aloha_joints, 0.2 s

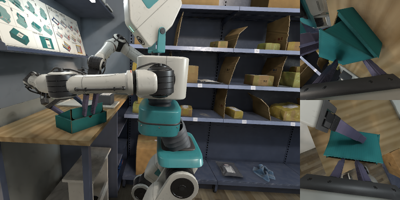R joints 125 5 -114 106 -73 71 122, 401 -11 84, 22 -13 -97, -51 -86 0, 40. L joints 86 10 -90 52 134 -80 -29, 501 -71 73, -36 -63 -69, 77 20 -60, 98. Torso joints 311. Base. Camera 60 782 339, 3 -98 -21, -100 -4 4
[1.502, 0.177, -1.563, 0.902, 2.331, -1.392, -0.498, 0.77, 2.185, 0.086, -1.997, 1.857, -1.268, 1.239, 2.130, 0.31, 0.311, 0.000, 0.000, 0.000]

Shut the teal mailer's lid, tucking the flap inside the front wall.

[1.497, 0.174, -1.563, 0.900, 2.322, -1.394, -0.521, 0.77, 2.177, 0.079, -2.005, 1.862, -1.281, 1.227, 2.144, 0.31, 0.311, 0.000, 0.000, 0.000]
